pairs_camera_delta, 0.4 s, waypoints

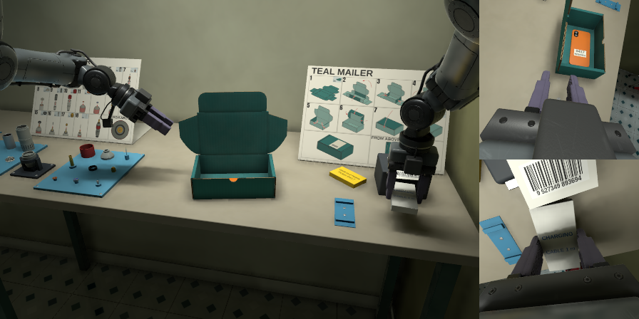R 385 82 862, 2 89 46, 94 14 -30, 54. L -204 -92 1023, 78 56 28, -1 46 -89, 31. Base. Camera 543, -2 -89 -46

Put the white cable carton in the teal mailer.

R: position x=-122 y=-38 z=+35 rotation rx=+0.2 ry=+25.3 rz=+13.5 grip=-3 | L: position x=-2 y=+0 z=+0 rotation rx=+0.0 ry=-0.1 rz=+0.1
